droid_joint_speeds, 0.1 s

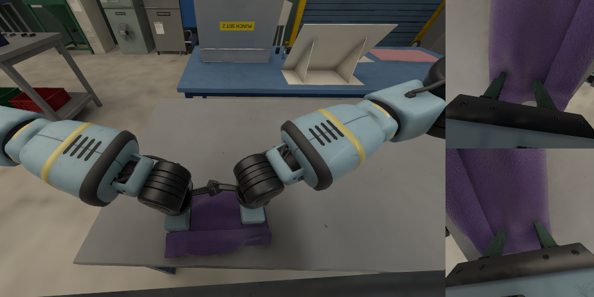R joints 132 21 -118 127 77 -67 17, 379 -74 23, 15 0 -99, 99 1 15, 58. L joints 129 25 -116 129 74 -70 16, 374 86 22, 15 0 -99, -99 1 -15, 57. Torso joints 376. Base. Head -3 48. Camera 203 -4 476, 67 -3 -74, -5 -100 0

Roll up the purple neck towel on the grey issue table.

[0.05, 0.01, 0.05, 0.01, 0.08, -0.03, -0.03, 0.48, 0.05, 0.03, 0.04, 0.05, 0.05, -0.03, 0.00, 0.48, -0.001, 0.000, 0.000, 0.00, 0.00, 0.00]
